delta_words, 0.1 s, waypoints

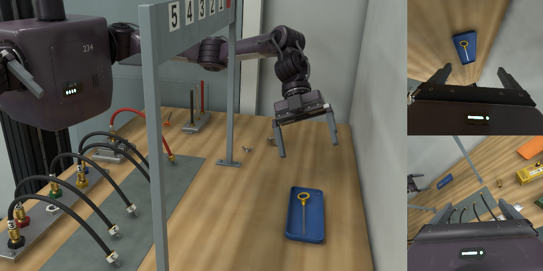R -323 210 581, 70 68 -23, -57 33 -75, 110. L 235 371 777, 9 70 -71, 87 -40 -30, 110. Base. Camera 493, 0 40 91, 100 0 0

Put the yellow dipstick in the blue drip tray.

done
